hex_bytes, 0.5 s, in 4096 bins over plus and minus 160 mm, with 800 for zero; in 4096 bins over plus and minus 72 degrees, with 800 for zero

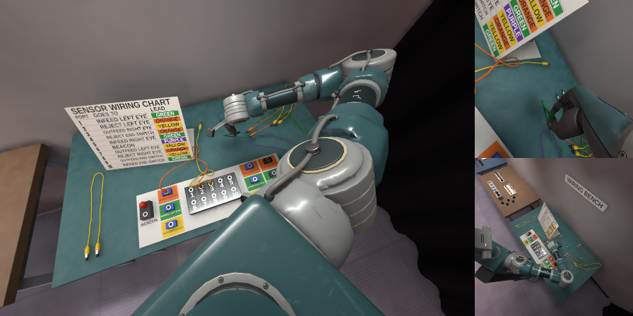R -21 574 401, 27 96 -4, -57 19 80, 0, tips 14 37 123, 16 58 125, 7 45 63, -10 43 56, -22 42 51. Base. Head -44 64. Camera 721, 0 90 44, 100 0 0

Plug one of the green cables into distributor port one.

AE68386AC7597854BEFFF7F97DD8077F682780F800800800800800800800800800800800800800800
